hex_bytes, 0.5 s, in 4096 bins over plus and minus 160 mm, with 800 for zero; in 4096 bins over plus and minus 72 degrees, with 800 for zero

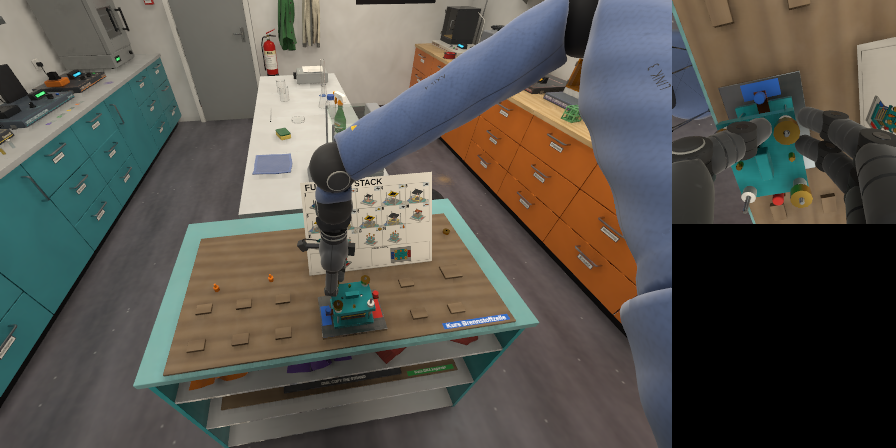R -6 627 457, 0 100 1, 11 -1 99, 24, tips 0 -24 177, 15 23 178, -15 23 178. Base. Head -4 42. Camera 759, 0 67 74, 100 0 0

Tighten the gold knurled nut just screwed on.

7F68047F68038018AFEA38008197F880079A8058007A1801800800800800800
